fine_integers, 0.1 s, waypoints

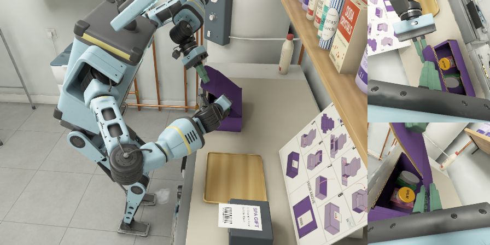R 505 -120 992, 27 94 -22, 63 0 78, 6. L 430 -88 1064, 50 -45 -74, -52 52 -68, 0. Base. Camera 473 -1098 1631, -11 79 -61, 99 11 -3
50482,-11982,99186,-10313,-20467,-18005,630,42981,-8772,106385,-10424,24591,-9457,0,0,0,0

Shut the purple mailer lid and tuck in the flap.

50540,-12013,99190,-10474,-20257,-17879,24,42170,-8725,102764,-10723,24520,-9347,27,-16,-13,0
